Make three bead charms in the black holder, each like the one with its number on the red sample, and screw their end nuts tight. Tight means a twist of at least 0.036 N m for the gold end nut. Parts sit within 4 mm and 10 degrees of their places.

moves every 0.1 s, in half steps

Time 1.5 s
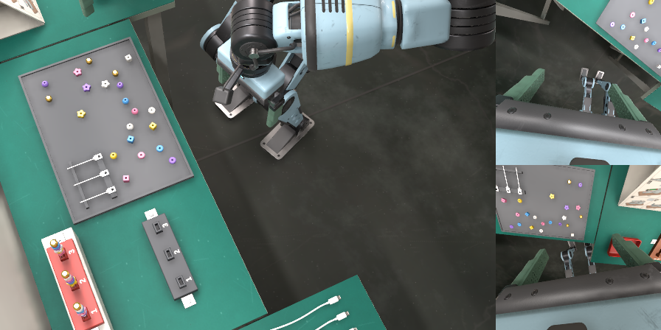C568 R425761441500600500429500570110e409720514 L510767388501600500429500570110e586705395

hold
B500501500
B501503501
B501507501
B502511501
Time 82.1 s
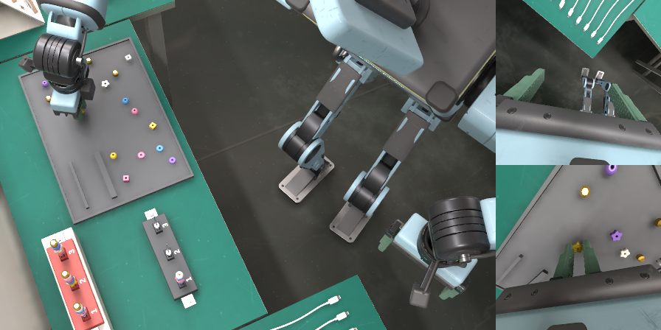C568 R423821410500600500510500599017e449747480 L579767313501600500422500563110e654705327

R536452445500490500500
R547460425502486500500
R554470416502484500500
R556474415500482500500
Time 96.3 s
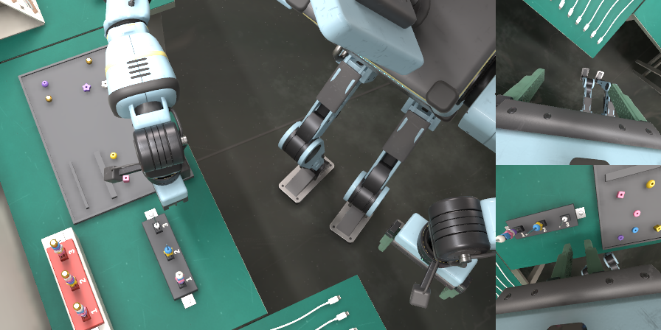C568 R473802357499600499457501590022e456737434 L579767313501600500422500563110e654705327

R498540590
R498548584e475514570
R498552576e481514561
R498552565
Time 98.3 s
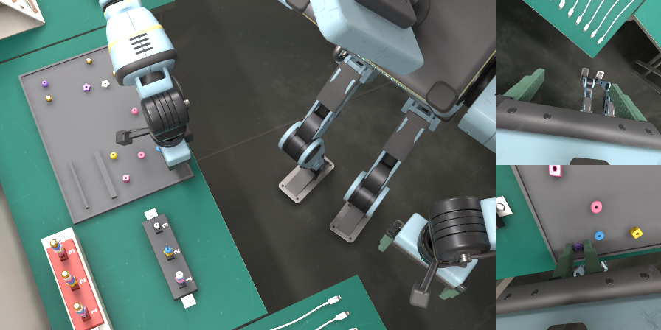C568 R473826385500600500457500590019e449746454 L579767313501600500422500563110e654705327

R500500500500500500497
hold
R500500500500500500497
hold
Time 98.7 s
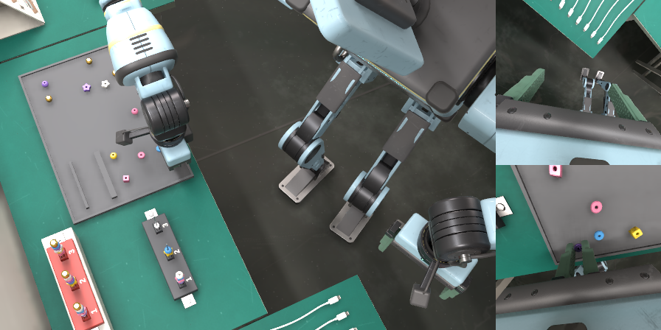C568 R473826385500600500457500590014e449746454 L579767313501600500422500563110e654705327

R500500500500500500497
hold
R500498500
R500480500
R499460494
R500442475e508468483
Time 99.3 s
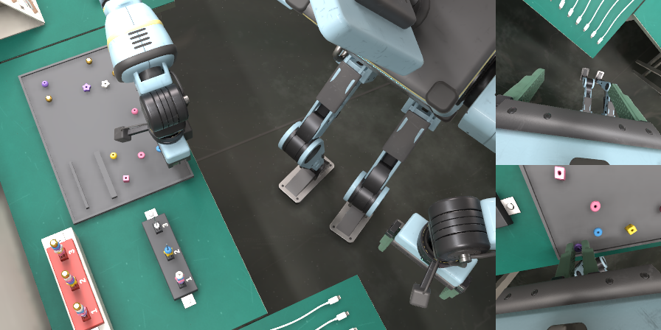C568 R472820384500600500457500590014e449745454 L579767313501600500422500563110e654705327

R500432451
R502434433
R503442420
R501448414
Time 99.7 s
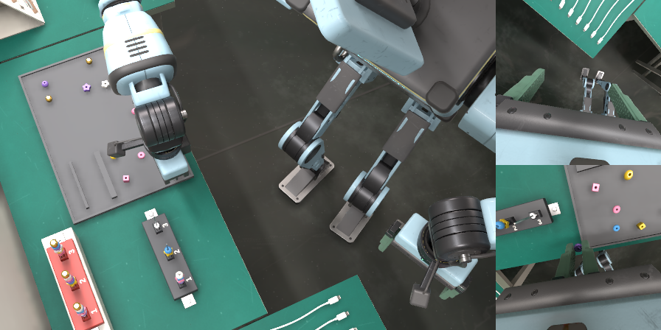C568 R473806368500600500457500590014e452738444 L579767313501600500422501563110e654705327

R500458409
R501474405
R502490402e546500413
R501500403
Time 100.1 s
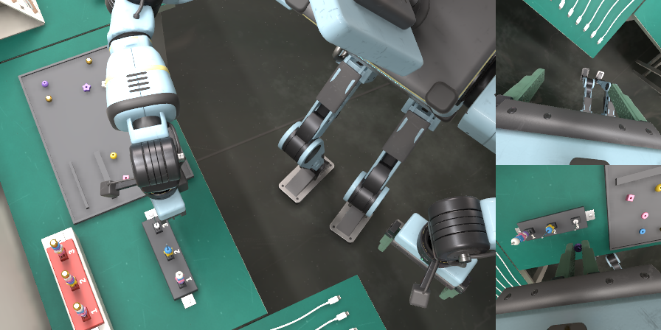C568 R473801347500600500457500590014e461737425 L579767313501600500422501563110e654705327

R502504410
R501504430
R499504452
R500502475
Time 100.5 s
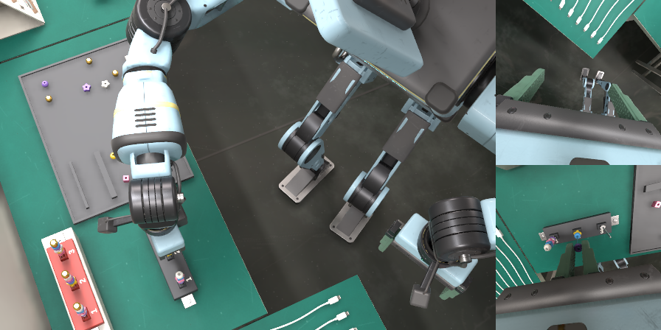C568 R473801334500600500457500590014e471741411 L579767313501600500422500563110e654705327

hold
hold
hold
hold
R501508502
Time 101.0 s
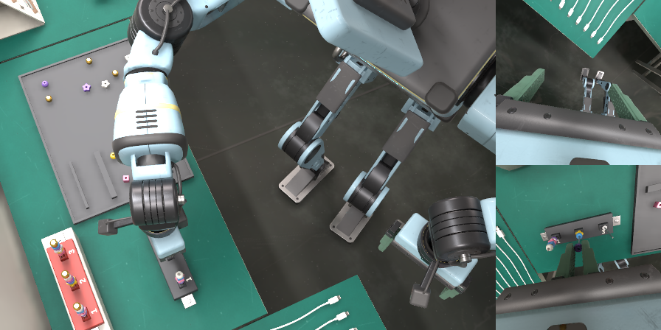C568 R473801333500600500457500590014e471741410 L579767313501600500422500563110e654705327

R503514503
R503514503
R502512500
R500510500
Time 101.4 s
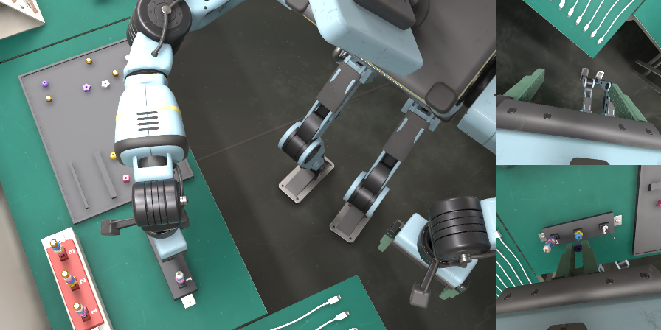C568 R474804334500600500457500590014e471742410 L579767313501600500422500563110e654705327

R500510500
hold
hold
hold
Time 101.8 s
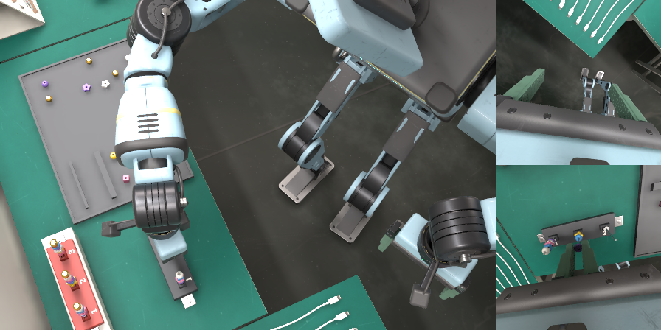C568 R474806334500600500457500590014e471743410 L579767313501600500422500563110e654705327

R500516500
R500530500
R500536500
R500530500
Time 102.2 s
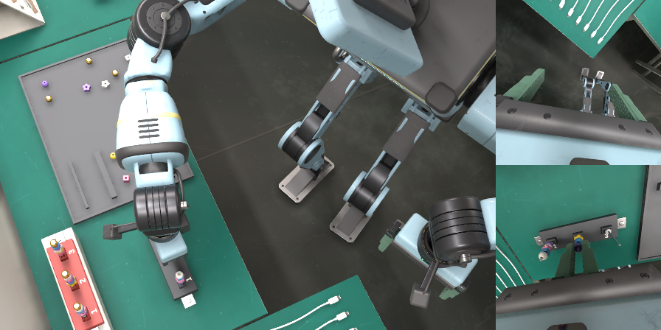C568 R474811334500600500457500590014e470745410 L579767313501600500422500563110e654705327

R500520500
R500510500500500500510
R500504500500500500509
hold
